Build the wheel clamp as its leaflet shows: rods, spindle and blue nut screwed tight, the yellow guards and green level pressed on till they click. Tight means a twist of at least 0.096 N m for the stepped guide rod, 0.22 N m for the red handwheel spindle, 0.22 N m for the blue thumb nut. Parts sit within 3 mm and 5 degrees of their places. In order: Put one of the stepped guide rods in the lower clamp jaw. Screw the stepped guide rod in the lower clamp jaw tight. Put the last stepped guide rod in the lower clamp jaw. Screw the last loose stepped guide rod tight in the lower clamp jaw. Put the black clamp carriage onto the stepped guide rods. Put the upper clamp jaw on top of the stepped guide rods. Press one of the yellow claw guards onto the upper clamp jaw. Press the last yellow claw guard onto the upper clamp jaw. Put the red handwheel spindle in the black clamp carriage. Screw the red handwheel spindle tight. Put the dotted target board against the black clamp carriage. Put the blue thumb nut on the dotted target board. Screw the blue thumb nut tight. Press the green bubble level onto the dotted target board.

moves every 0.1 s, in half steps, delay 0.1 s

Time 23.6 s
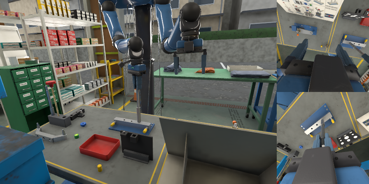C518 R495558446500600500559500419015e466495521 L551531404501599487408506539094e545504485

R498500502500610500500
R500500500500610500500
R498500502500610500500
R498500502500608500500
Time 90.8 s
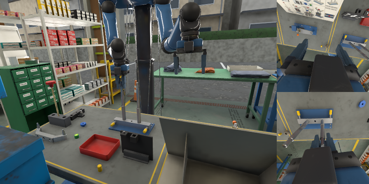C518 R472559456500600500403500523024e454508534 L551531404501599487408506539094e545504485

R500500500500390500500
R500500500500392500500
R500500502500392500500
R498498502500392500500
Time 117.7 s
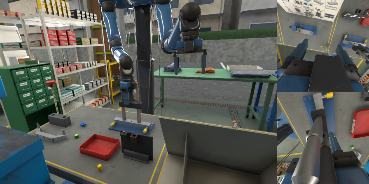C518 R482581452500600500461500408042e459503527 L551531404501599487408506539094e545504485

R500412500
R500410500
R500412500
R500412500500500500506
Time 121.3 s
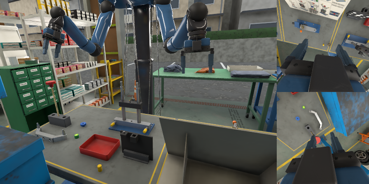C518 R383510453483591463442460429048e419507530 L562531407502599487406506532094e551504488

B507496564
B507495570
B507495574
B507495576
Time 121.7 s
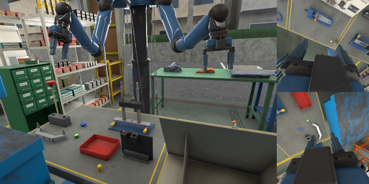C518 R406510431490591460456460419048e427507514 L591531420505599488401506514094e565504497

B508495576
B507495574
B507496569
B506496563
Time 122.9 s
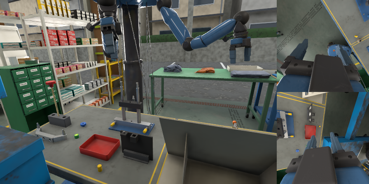C518 R474510400508591460495460408048e457507484 L645531470509599491405506470094e588504528

hold
hold
R500502500 L500502500
R500510500e500512500 L500510500e500512500
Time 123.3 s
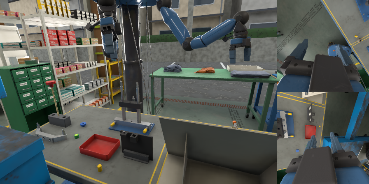C518 R474510400508591460495460408048e457507484 L645531470509599491405506470094e588504528

R500524500e500526500 L499524502e500526500
R500538500e500538500 L500538500e500538500
R500548500e500544504 L500548500e499544502
R500552500e499546506 L500552500e498544503
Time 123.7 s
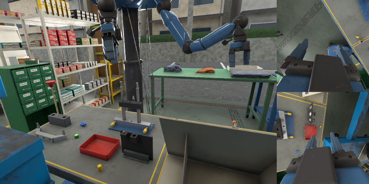C518 R474516400508591460495460408048e457512484 L645538470509599491405506470094e588509528

R500544500e499542502 L500546500e499542502
R499538502e500540500 L500538500e500540500
R499536502e501540498 L499536502e500540500
R499538502e500540500 L499538502e500540500
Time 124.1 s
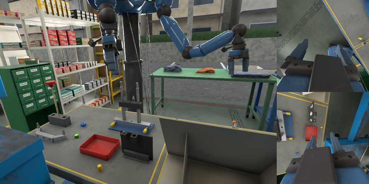C518 R474525400508591460495460408048e457521485 L645547469509599491405506470094e588519528

R500540500e500540500 L500540500e500540500
R500540500e500540500 L500542500e500540500
R500538500e500540500 L500540500e500540500
R500532500e502538497 L499534502e501538498
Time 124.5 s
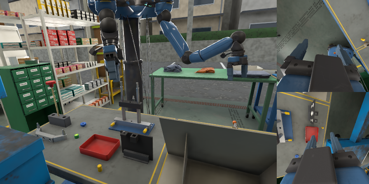C518 R474535400508591460495460408048e457530485 L645557470509599491405506470094e588527528

R500522500e502532492 L499520502e504534498
L500508500
hold
R499500502
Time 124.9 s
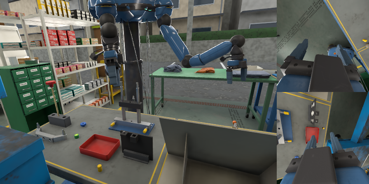C518 R474539400508591460495460408048e457536484 L645561469509599491405506470094e588534528

L499500502
hold
R497502501
R489508503
R478514505503502499500
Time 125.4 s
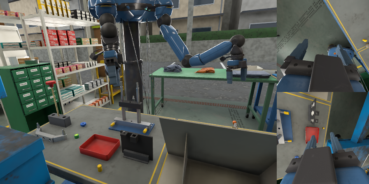C518 R473539400508591460495460408048e457536484 L645561470509599491405506470094e588534528

R459526510504504500500
R440538515507506500500
R418552520510508499500
R401564524512510500500
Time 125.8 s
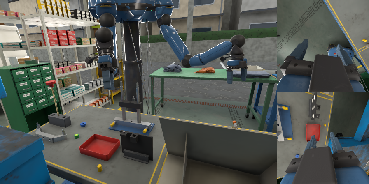C518 R467544402507592462493463407048e453539487 L645561470509599491405506470094e588534528

R393570526513512501500
R393568526513510501500
R394566525511510502500
R395568527512512503500
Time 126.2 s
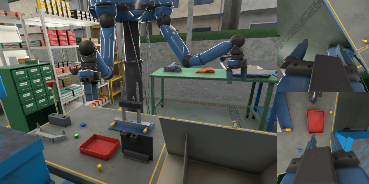C518 R442560407505596472485473405048e444543494 L645561470509599491405506470094e588534528

R395568527513512501500
R395568527512510500500
R393566526511510502500
R394566525512510503500
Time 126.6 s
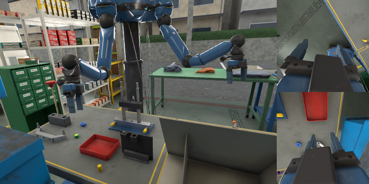C518 R419575413503598480478481404048e437544498 L645561470509599491405506470094e588534528

R394566525512510503500
R396566526513512501500
R396566526512512500500
R396564526511510502500
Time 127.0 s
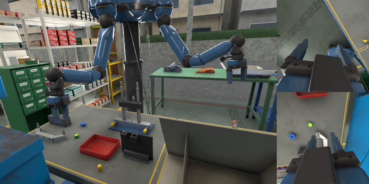C518 R399588418501599489471489405048e429542497 L645561470509599491405506470094e588534528

R402558523510508503500
R419550519510508503500
R449530511506506501500
R474512505
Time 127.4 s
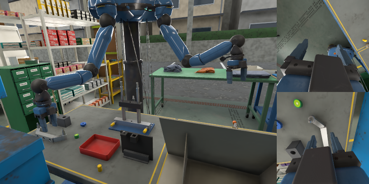C518 R375603424501600498464498407048e419537492 L645561470509599491405506470094e588534528

R485508502502502501500
R487506502
R493502500
R497500501
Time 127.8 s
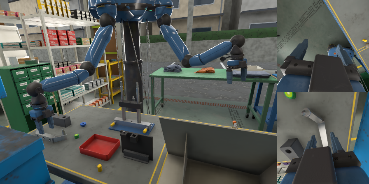C518 R371606425501600500462500408048e415534490 L645561470509599491405506470094e588534528

hold
R500500500
R500504500
R500520500
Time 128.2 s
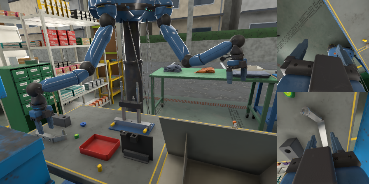C518 R370606425500600500462500408048e415534490 L645561470509599491405506470094e588534528

R500536500
R499542502
R499542502
R502538501
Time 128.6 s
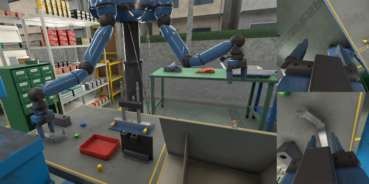C518 R370614426500600500462500408048e414533489 L645561470509599491405506470094e588534528

R500530500
R500516500
hold
hold
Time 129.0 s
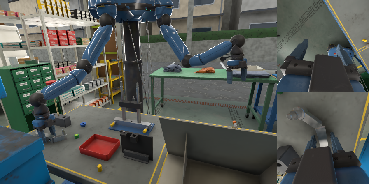C518 R370620426500600500462500408048e412530486 L645561470509599491405506470094e588534528

R500500500500500500460
R500500500500500500460
R500498500500500500460
R500500500500500500462
hold
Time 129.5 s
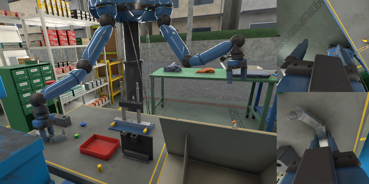C518 R370620426500600500462500408024e412530486 L645561470509599491405506470094e588534528

hold
R500500500
hold
hold
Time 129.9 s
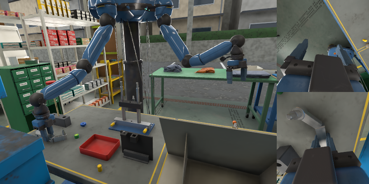C518 R370620426500600500462500408024e412530486 L645561470509599491405506470094e588534528

hold
hold
R500474500 L494496491500506500462
R500448500 L485494482502514501500
R505430499500502500500 L481494477502520501500
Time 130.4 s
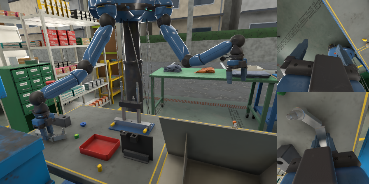C518 R370616426501600500462500408024e413531487 L644561468509599491404506473094e588534528

R517424499500504496500 L477492472503524499500
R544432494501512487500 L459488452503540499500
R570444489503522476500 L437482429503558499500
R596450483504530467500 L423478418502566497500
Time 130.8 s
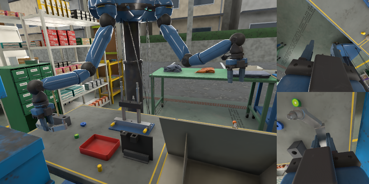C518 R377602425507600499455503411024e417535491 L636558459507599491400507499056e586532523

R610446480506534464500 L418476420499568497500
R616444481508534460500 L413476424499568497500
R618442483510532460500 L411478427498568496500
R618440483512532461500 L408478432497568498500
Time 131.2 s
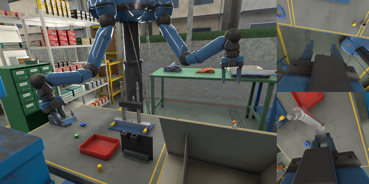C518 R401591420534594498437521425024e421537491 L617554442504599489413509549056e581528514

R616440481515532460500 L403476437497568498500
R616440482518530459500 L398476441497570498500
R616440482520528459500 L394476443498568499500
R616438481523528458500 L391476448497568501500
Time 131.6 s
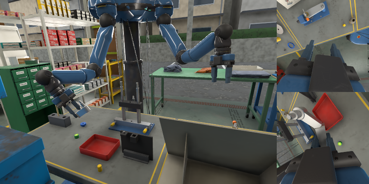C518 R426578416559580497432548445024e425538490 L595549428499599486450512586056e573524506

R615438483523526458500 L388476453496568500500
R615436483525524459500 L385478458496568500500
R614436482528522458500 L382476464497568501500
R614436482529518457500 L380476470496568502500
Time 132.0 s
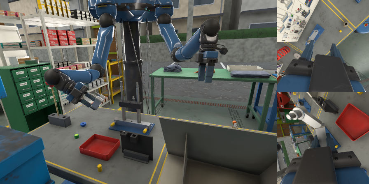C518 R451566412580560496442575469024e430539490 L570544417492599486499514599056e563519498

R611438483529516457500 L379476476496568502500
R601440484528514461500 L376476481496568502500
R588448486524512468500 L373476486496570502500
R557464490518508478500 L373476493499570502500
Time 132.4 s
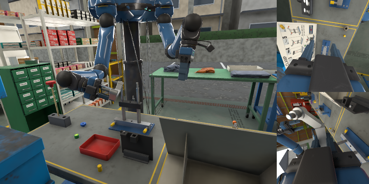C518 R472555409592538496462592490024e436539489 L547539412485598490543516589056e552513492

R528480496510504487500 L372476500499568502500
R515486498505502491500 L370476506497568505500
R513488498504502493500 L370476510494568506500
R509492501503500495500 L371474513490568505500
